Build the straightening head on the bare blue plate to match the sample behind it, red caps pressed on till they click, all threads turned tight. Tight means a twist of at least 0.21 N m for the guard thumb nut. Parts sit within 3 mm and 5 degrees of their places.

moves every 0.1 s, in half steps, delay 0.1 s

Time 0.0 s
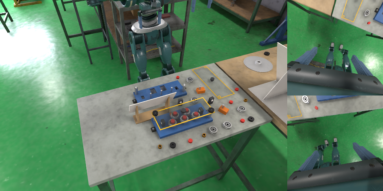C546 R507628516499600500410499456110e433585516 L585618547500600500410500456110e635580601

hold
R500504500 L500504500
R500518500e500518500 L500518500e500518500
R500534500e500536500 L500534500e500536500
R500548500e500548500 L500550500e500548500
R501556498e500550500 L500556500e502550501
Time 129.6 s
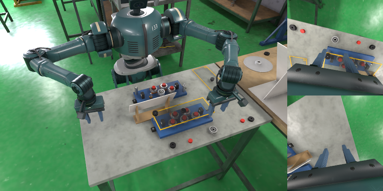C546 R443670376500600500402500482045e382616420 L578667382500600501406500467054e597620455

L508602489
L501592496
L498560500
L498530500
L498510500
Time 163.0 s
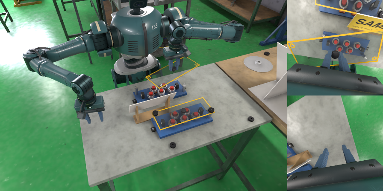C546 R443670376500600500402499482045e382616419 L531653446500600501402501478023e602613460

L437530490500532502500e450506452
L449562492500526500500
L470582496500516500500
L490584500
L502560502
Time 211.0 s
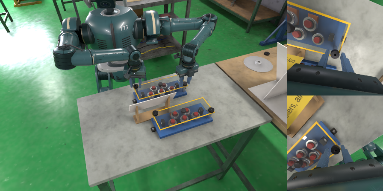C546 R486680442500600500400500501036e418610413 L553680445500600500587500549036e590623511

R500500500500384500500 L500500500498386498500
R500502500500384500500 L500500500500386500500
R500500500500384500500 L500500500500384500500
R500500500500384500500 L500502500500384500500
R500500500500394500500e500502500 L500500500500392498500
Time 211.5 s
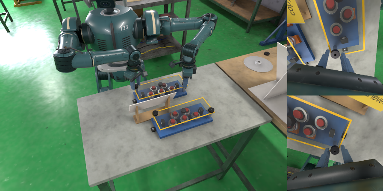C546 R486680442500600500448500414036e418612412 L553680445500600500503500600036e590622511

R500500500500432500500 L500500500500430500500
R500500500500472500500
L500500500500496500500
R500500500500500500483 L500500500500500500483
L500500500
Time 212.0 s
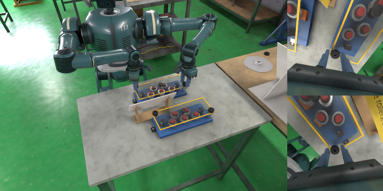C546 R486680442500600500497500400036e418613412 L553680445500600500453500588036e590622511

hold
hold
hold
hold
R500500498500508500500 L500500500500508500490
R500500498500546500490 L500500500500544500500
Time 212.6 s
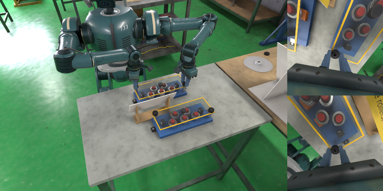C546 R486680442500600500497500400025e418613412 L553680445500600500453500588025e590622511

R500500498498586500500 L500500500500584500500
R500500498500606500500 L502500500500604500500
R500500498500612500500 L502500500500608500500
R500500498500612500500 L500500500500610500500
R500500498500612500500 L500500500502612500500
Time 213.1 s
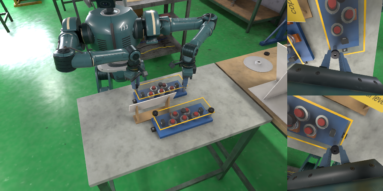C546 R486680442500600500434500425025e418612412 L553680445500600500519500598025e590622511

R500500498500612500500 L500500500502610500500
R500500498500612500500e502482504 L500500500502610502500
R502500500500612500500 L500500500502610502500
R502500500500612500500 L500500500502610500500
R502500500500612500500 L500500500502610500500
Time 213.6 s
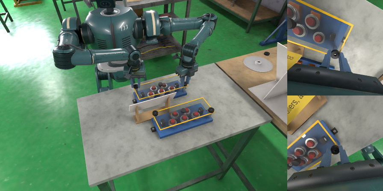C546 R485680442500600500403500525025e418608413 L553680445500600499596500529025e590622511

R502500498500612500500 L500500500502610500500
R502500498500612500500 L500500500502610500500
R502500498500612500500 L500500500502610500500
R502500498500612500500 L500500500502612500500
R502500498500612500500 L500500500502610500500
